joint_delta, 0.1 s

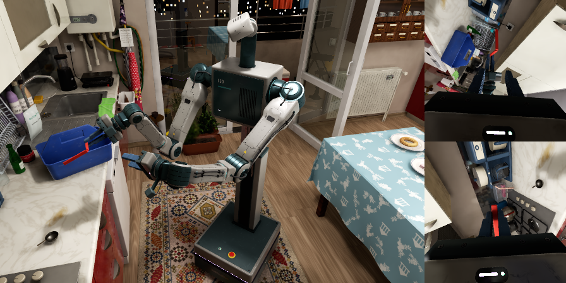R joints 37 4 111 -23 -85 -62, 713 -357 389, 80 -45 -39, -23 36 -90, 10. L joints 52 -14 68 71 -83 -126, 735 -103 414, 8 -99 -8, 39 -4 92, 40. Torso joints 887. Camera 1266 576 1012, -71 -45 -54, -54 84 0

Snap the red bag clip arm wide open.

R491545491474477636490 L483503550503482530500
